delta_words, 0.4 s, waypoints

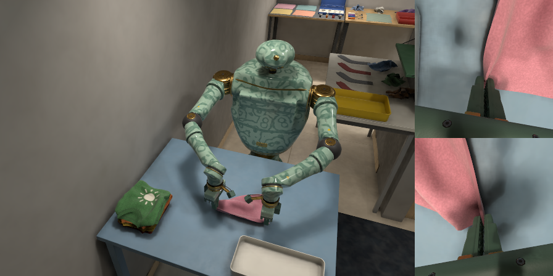R 18 1038 891, 0 100 1, -47 1 -88, 4. L 230 1039 805, 1 100 2, 32 -2 95, 3. Base. Camera 1072, -1 60 80, 100 2 0

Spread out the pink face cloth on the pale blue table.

R right 4 up 42 away 12 tipnear 4 ccw 6 tipleft 1 close 4 L right 6 up 42 away 17 tipnear 4 cw 2 tipleft 2 close 3 B500500500
